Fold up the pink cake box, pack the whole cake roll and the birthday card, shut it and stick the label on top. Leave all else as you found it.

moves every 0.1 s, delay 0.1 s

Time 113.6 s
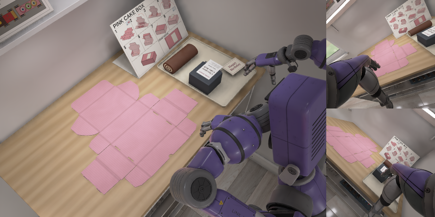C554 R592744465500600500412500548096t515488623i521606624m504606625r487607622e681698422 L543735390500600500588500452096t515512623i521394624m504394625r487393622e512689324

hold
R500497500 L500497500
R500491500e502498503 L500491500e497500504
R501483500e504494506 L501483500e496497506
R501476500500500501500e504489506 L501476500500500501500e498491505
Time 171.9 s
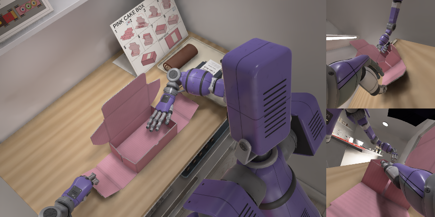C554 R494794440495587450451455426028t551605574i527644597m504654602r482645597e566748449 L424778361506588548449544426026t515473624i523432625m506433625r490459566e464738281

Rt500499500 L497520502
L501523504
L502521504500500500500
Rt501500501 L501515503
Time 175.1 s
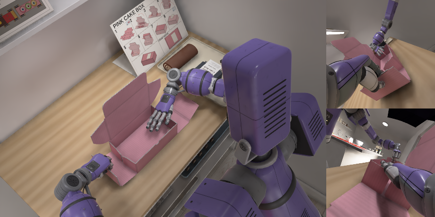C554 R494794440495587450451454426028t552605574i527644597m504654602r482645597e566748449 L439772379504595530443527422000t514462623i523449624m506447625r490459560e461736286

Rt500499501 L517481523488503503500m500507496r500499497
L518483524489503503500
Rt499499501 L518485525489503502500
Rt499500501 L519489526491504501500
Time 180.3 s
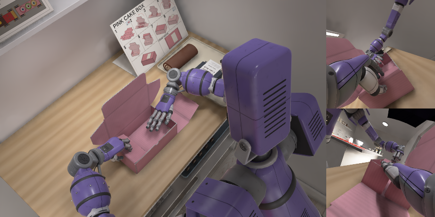C554 R494794440495587450451455426028t551605574i527644597m504654602r482645597e566748449 L453776396523594526438535430027t516474624i524432626m506432625r490459566e459742305

L500511503485500513500i500501499e494485508
L500510502488500511500m500501500
L500508501492500507500
R501508499 L499506500496500503500
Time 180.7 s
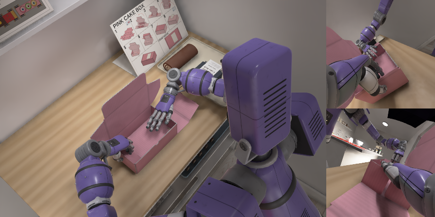C554 R494794440495587450451454426028t551605574i527644597m504654602r482645597e565748449 L453780396506599508434510426027t516474624i524432625m506432625r490459566e457736308

L498503500498500501500m500502500
hold
Li500501500
hold
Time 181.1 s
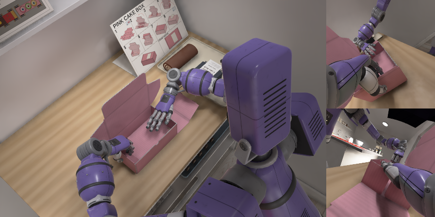C554 R494794440495587450451454426028t551605574i527644597m504654602r482645597e565748449 L453781396504600505434507425027t516474624i524432625m506432626r490459566e457736309

L499502501t499499501i500499500
L499503501499500502500t500498500i500501500m500503499
L499505501497500503500t500494499i499503500m500504499r500500498
L499508501496500504500t500494498i499505499m500505498
L499511501495500504500t500495499m500504499r500500497
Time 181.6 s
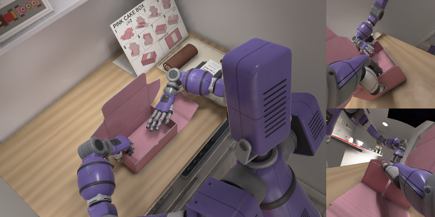C554 R494794440495587450451454426028t551605574i527644597m504654602r482645597e565748449 L453781396502600503433503425022t515470624i523433625m506434625r490459565e457735309

L498514500
L498518499i500502500r500500499
L498520498t500496499
L497521498t501495499i500503500m500504500
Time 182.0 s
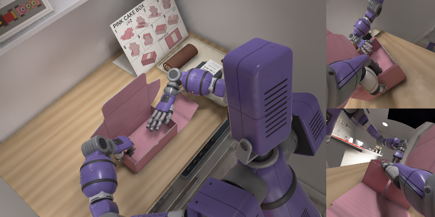C554 R494794440495586450451454426028t551605574i527644597m504654602r482645597e565748448 L453784396498600501433499426021t515471624i523434625m506435624r489458558e457736311

L497517497t501493498m500504499r501501504
L497511496497499498500t501491498i500504499m500504499r500501504
L496505496t501489498m500505499r500501505
L496500496498499498500t501489497i499505498m499505498
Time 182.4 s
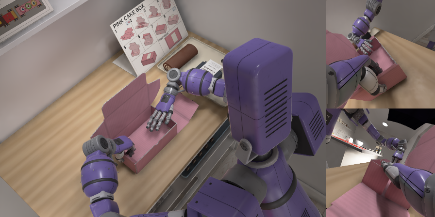C554 R494794440495586450451454426028t551605574i527644597m504654602r482645597e565748448 L453784397497600500433498426022t515472624i524435625m507435625r490457556e457736311

L496499496t501487496i499507498m499508497
L496499497t501486496i499508498m499510497
L497499497499499499500i499509498m500510496
L497499498t501486496i499509498m500511496
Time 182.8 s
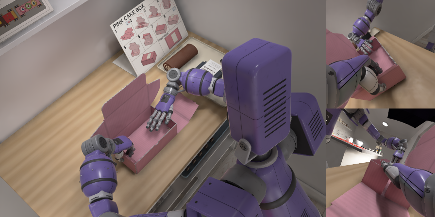C554 R494794440495587450451454426028t551605574i527644597m504654602r482645597e565748449 L453783396497600499433497426019t515469624i523435625m506435625r489458559e457735311

L497498498t501485495i499510497r500501500
L497498498500500499500t502483495i499510497m500512496
L497498498503500497500t502482494i499510497m499512495
L497499498505500495500t502481494i499511497m499512495
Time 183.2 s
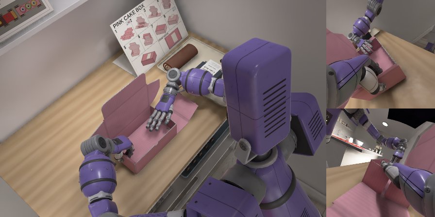C554 R494794440495587450451454426029t551605574i527644597m504654602r482645597e565748449 L453783395498600499433498426017t515468624i524437625m507436625r489458559e456735311

L497499498506499494500t502480493i498511497m499513495
L497500498506499494500t502478492i498512496r500500499
L497500499504500496500t502477491i498512496m500513494
Lt502475491i499513496m499514494
